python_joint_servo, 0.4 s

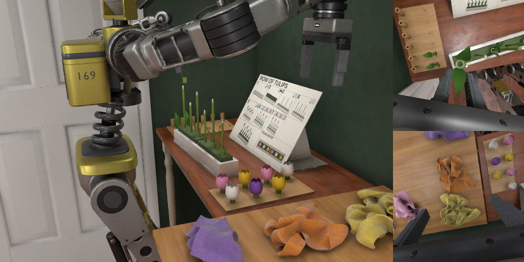R joints 119 65 -100 87 -77 112 -157, 418 -400 393, -8 0 -100, 0 100 0, 110. L joints 111 104 -92 130 -82 94 3, 299 389 310, 22 -10 -97, -40 -92 0, 24. Torso joints 448. Base. Camera -81 -1122 546, 27 91 -31, 96 -29 -4
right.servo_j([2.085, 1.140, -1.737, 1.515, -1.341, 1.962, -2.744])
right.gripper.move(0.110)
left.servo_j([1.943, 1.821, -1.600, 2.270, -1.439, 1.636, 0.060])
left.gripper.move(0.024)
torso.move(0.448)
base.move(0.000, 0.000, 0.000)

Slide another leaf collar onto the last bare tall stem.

left.servo_j([1.931, 1.850, -1.601, 2.348, -1.444, 1.619, 0.108])
left.gripper.move(0.000)
